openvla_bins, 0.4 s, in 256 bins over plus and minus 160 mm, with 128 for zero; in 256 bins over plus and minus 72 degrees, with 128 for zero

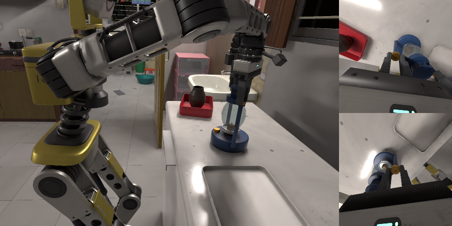R 224 -43 648, -5 92 40, -63 28 -72, 23. L 242 -104 790, -5 92 39, 13 40 -91, 22. Base. Camera 412, 5 -92 -40

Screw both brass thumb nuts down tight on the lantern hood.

128 128 128 128 128 128 0 128 128 129 127 149 137 1 128 128 128
